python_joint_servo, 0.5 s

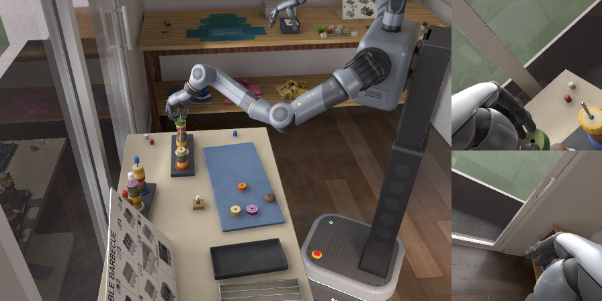R joints 50 92 -32 109 -98 71 -146, 542 -270 393, 0 0 -100, 100 0 0, 96, tips 17 -13 122, 29 106 123, 6 107 125, -18 107 121. L joints 42 34 -23 71 19 -75 48, 732 336 198, 0 0 -100, -90 -44 0, 14, tips 17 -31 123, 25 -61 124, 6 -61 124, -13 -40 67. Torso joints 735. Base. Camera -119 1554 1121, 38 -71 -60, -89 -46 -1
right.servo_j([0.873, 1.605, -0.553, 1.905, -1.713, 1.245, -2.543])
right.gripper.move(0.096)
right.move_thumb(0.017, -0.013, 0.122)
right.move_index(0.029, 0.106, 0.123)
right.move_middle(0.006, 0.107, 0.125)
right.move_ring(-0.018, 0.107, 0.121)
left.servo_j([0.731, 0.597, -0.409, 1.247, 0.328, -1.301, 0.830])
left.gripper.move(0.014)
left.move_thumb(0.017, -0.031, 0.123)
left.move_index(0.025, -0.061, 0.124)
left.move_middle(0.006, -0.061, 0.124)
left.move_ring(-0.013, -0.040, 0.067)
torso.move(0.735)
base.move(0.000, 0.000, 0.000)

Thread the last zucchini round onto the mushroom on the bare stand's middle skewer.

right.servo_j([0.876, 1.599, -0.555, 1.901, -1.717, 1.248, -2.543])
left.servo_j([0.698, 0.570, -0.465, 1.153, 0.306, -1.176, 0.868])
left.gripper.move(0.007)
left.move_thumb(0.017, -0.036, 0.123)
left.move_index(0.025, -0.058, 0.124)
left.move_middle(0.006, -0.059, 0.124)
left.move_ring(-0.013, -0.040, 0.062)
